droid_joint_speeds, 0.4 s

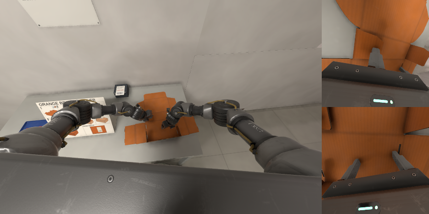R joints 57 5 -105 69 -49 -30 117, 482 -29 816, 18 10 -98, 49 -87 0, 93. L joints 52 26 -98 77 -24 -24 139, 540 121 828, 36 -33 -87, 23 -88 43, 0. Torso joints 930. Base. Head 4 56. Camera 116 4 1614, 56 4 -83, 7 -100 0

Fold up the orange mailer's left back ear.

[0.00, 0.00, 0.00, 0.00, 0.00, 0.00, 0.00, 0.15, 0.15, 0.02, -0.03, 0.11, -0.22, 0.06, -0.10, 1.00, 0.000, 0.000, 0.000, 0.000, 0.00, 0.00]
